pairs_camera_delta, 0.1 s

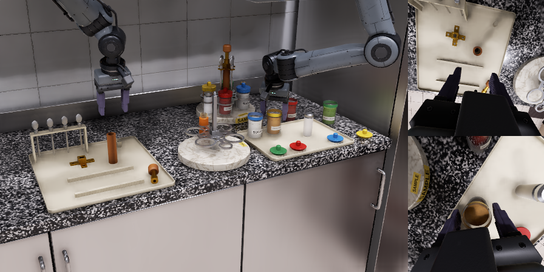R 252 -78 1723, 8 79 61, 95 13 -29, 66. L -267 -82 1408, -10 83 56, 90 -17 40, 59. Base. Camera 1522, 1 -92 -39

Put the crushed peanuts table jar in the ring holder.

R: position x=+0 y=+0 z=+0 grip=-19 | L: position x=+0 y=+0 z=+0
